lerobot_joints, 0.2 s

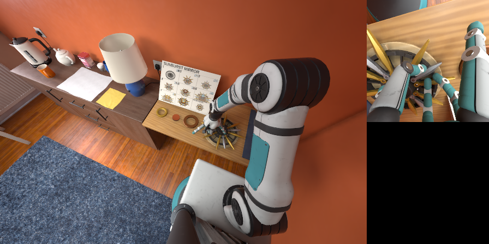R joints -29 32 121 2 26 4, 440 216 45, -1 1 -100, 91 40 0, 22, tips 0 -19 146, 107 -34 135, 12 15 146, -11 15 146, -103 -33 137. Torso joints 710. Base. Camera 3 215 830, 46 20 -87, 40 -91 0
{"j1.pos": -29.1, "j2.pos": 32.5, "j3.pos": 121.5, "j4.pos": 1.8, "j5.pos": 25.9, "j6.pos": 3.6, "grip.pos": 14, "thumb_x.pos": 0.0, "thumb_y.pos": -18.7, "thumb_z.pos": 146.1, "index_x.pos": 106.7, "index_y.pos": -34.2, "index_z.pos": 134.9, "middle_x.pos": 11.5, "middle_y.pos": 15.3, "middle_z.pos": 146.2, "ring_x.pos": -11.3, "ring_y.pos": 14.9, "ring_z.pos": 146.3, "little_x.pos": -102.6, "little_y.pos": -33.0, "little_z.pos": 137.4, "t1.pos": 710.4, "forward.pos": 0.0, "left.pos": 0.0, "turn_left.pos": 0.0}

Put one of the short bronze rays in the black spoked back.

{"j1.pos": -28.8, "j2.pos": 30.5, "j3.pos": 121.9, "j4.pos": 1.8, "j5.pos": 27.5, "j6.pos": 3.4, "grip.pos": 15, "thumb_x.pos": 0.0, "thumb_y.pos": -18.8, "thumb_z.pos": 146.2, "index_x.pos": 109.7, "index_y.pos": -35.2, "index_z.pos": 131.9, "middle_x.pos": 11.5, "middle_y.pos": 16.2, "middle_z.pos": 146.2, "ring_x.pos": -12.3, "ring_y.pos": 15.9, "ring_z.pos": 146.3, "little_x.pos": -107.6, "little_y.pos": -35.0, "little_z.pos": 133.4, "t1.pos": 710.4, "forward.pos": -0.1, "left.pos": 0.0, "turn_left.pos": 0.0}
